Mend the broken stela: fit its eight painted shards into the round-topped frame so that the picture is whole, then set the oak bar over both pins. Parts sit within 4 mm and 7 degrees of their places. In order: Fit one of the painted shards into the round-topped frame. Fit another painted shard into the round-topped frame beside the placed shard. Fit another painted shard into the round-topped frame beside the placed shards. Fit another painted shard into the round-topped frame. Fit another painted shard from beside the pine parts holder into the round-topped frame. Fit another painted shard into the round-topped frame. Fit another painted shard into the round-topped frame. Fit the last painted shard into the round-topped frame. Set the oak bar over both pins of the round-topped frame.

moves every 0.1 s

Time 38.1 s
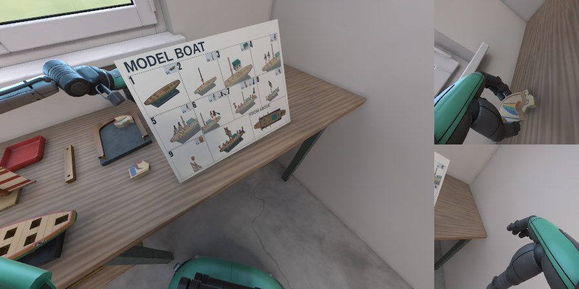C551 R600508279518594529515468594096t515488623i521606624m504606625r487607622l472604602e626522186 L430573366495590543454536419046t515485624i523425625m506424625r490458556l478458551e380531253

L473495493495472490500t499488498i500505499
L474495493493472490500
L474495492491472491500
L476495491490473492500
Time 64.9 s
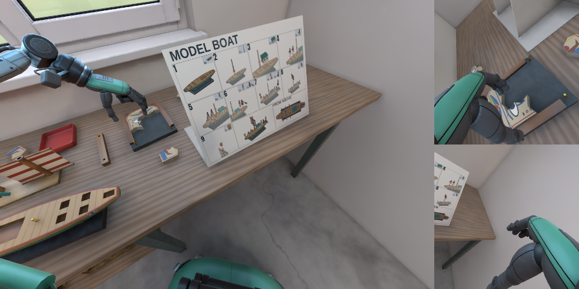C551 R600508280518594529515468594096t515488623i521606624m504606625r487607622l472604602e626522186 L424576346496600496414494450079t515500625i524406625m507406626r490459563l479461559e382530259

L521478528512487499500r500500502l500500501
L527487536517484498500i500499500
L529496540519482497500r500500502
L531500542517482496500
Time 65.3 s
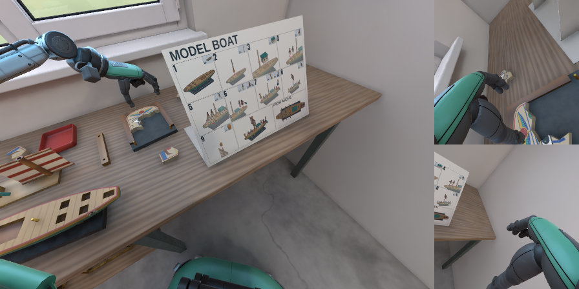C551 R600508280518594529515468594096t515488623i521606624m504606625r487607622l472604602e626522186 L435572363497598518428511431082t515502625i523405625m507405625r490459565l479461560e384529262

L531500542513483495500e514496522
L531500544503486495500e526491535
L530499546494489496500e539490545
L528500544489493498500e549493548
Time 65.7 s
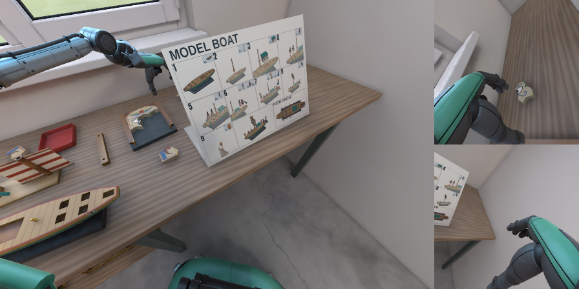C551 R600508280518594529515468594096t515488623i521606624m504606625r487607622l472604602e626522186 L447571380499598520442516420082t515502625i523405625m507405625r490459566l479461560e395526277

L526502541487497499500e557497544
L524510535488500499500
L520520529490500500500
L513526519493500500500
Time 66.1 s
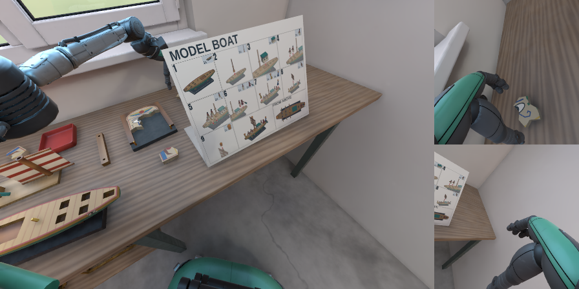C551 R600508280518594529515468594096t515488623i521606624m504606625r487607622l472604602e626522186 L457577396500600501445500417082t515502625i523405625m507405625r490459566l479461560e421528294

L506524508
L501515502
L499506500
hold
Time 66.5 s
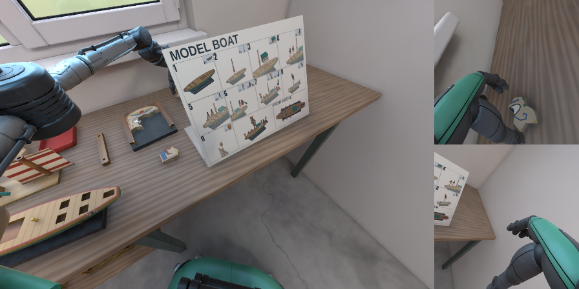C551 R600508280518594529515468594096t515488623i521606624m504606625r487607622l472604602e626522186 L458583397500600500444500417082t515502625i523405625m507405625r490459566l479461560e427532296

hold
L501501499
L504504496
L506508493500501500500
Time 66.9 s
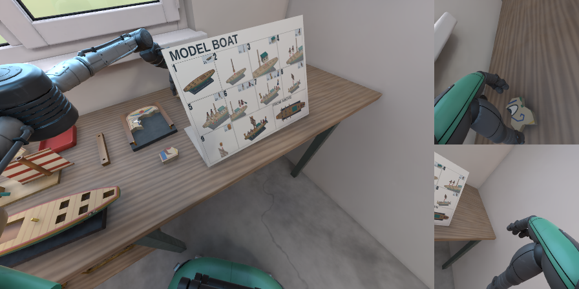C551 R600508280518594529515468594096t515488623i521606624m504606625r487607622l472604602e626522186 L460584396500600500444500417082t515502625i523405625m507405625r490459566l479461560e426532296

L504512495
L502514498
L501512500
L500508500
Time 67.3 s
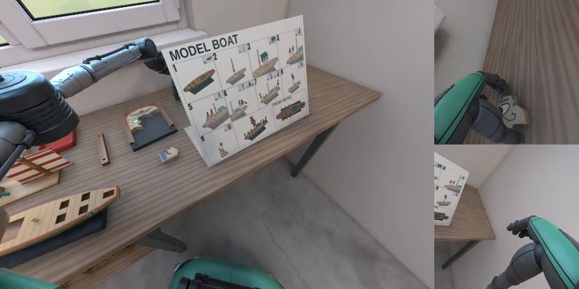C551 R600508280518594529515468594096t515488623i521606624m504606625r487607622l472604602e626522186 L460589395500600500444500417082t515502625i523405625m507405625r490459566l479461560e424534295

L500504500
hold
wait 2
Lt500495500i500505500m500506500
Lt500490500i500511500m500511500
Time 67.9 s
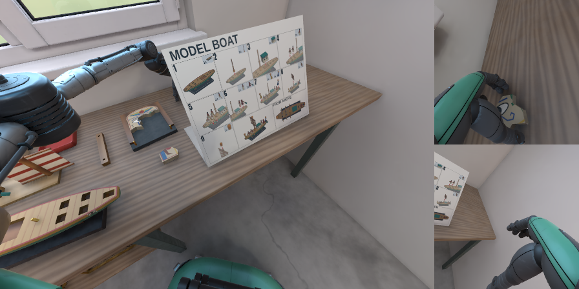C551 R600508280518594529515468594096t515488623i521606624m504606625r487607622l472604602e626522186 L460590395500600500444500417081t515501625i523406625m507406625r490459566l479461560e425535296

L500498500t500489500i500512500m500512500
Lt500489500i500511500m500512500
Lt500490500i500512500m500512500
Lt500490500i500512500m500511500
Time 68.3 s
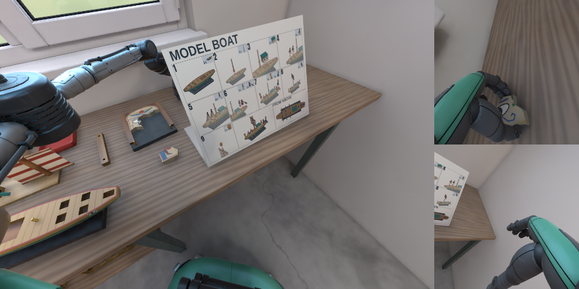C551 R600508280518594529515468594096t515488623i521606624m504606625r487607622l472604602e626522186 L460590395500600500444500417055t515490625i523420626m507419626r490459566l479461560e425534296

Lt500499500i500499500m500501500
Lt500494500i500497500m499501499r500500498l500500498
Lt500488499i500499499m499502498r500500497l501500497
Lt500489499i500503499m500504498
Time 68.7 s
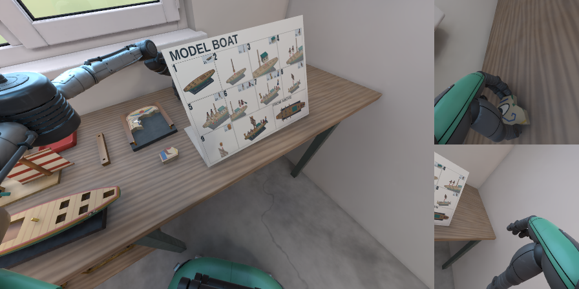C551 R600508280518594529515468594096t515488623i521606624m504606625r487607622l472604602e626522186 L460590395500600500444500417053t515488625i524421626m506419626r490459564l479461558e425534296

Lt500488498i500506499m500509498r500500497l501499497
Lt500489499i499507500m500510499r500500497
Ll500500498
Li499505500r499500497l500500498
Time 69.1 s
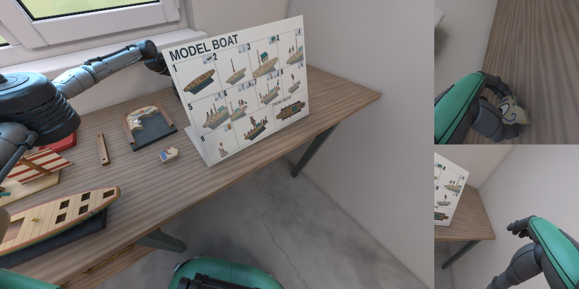C551 R600508280518594529515468594096t515488623i521606624m504606625r487607622l472604602e626522186 L460590395500600500444500417051t515488625i523423626m506421626r491459561l479460555e425534296

Ll500500498
hold
Lr500499497l500499498
L500497499
L499492499
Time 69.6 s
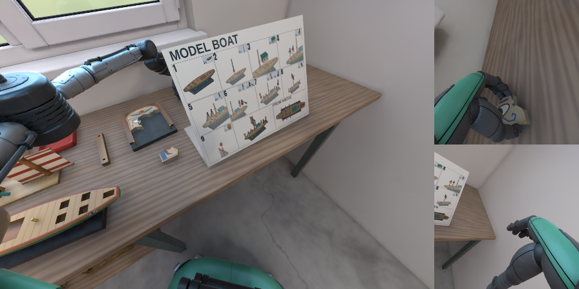C551 R600508280518594529515468594096t515488623i521606624m504606625r487607622l472604602e626522186 L460589395500600500444500417051t515488625i523424626m506421626r490459557l478459552e425534295

L498482499501498500500
L497469499502494500500r500499499l500499499e488481495
L489463496505488500500
L478466492509482499500
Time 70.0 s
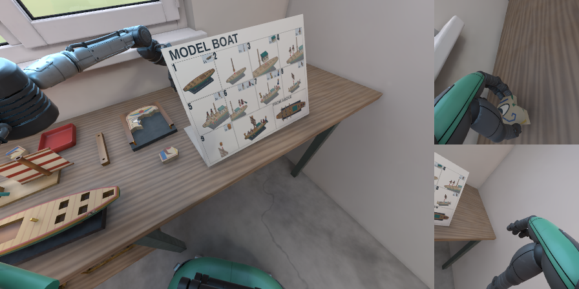C551 R600508280518594529515468594096t515488623i521606624m504606625r487607622l472604602e626522186 L458578394500600504452503412051t515488625i523424626m506421626r490458556l478458551e418527293

L468477485512478498500
L465488477513477497500
L467497470513476496500
L471501464512476495500
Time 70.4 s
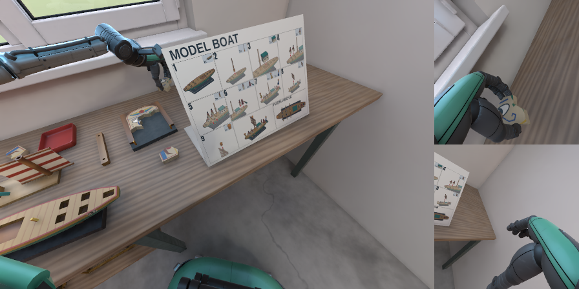C551 R600508280518594529515468594096t515488623i521606624m504606625r487607622l472604602e626522186 L444572386499597522484522404051t515488625i523424626m506421626r490458556l478458551e398522278

L476501461506476494500
L481500459497476493500t499487498m501507498r500499500
L486499460490477494500e489498485
L491498460486478495500e495494492
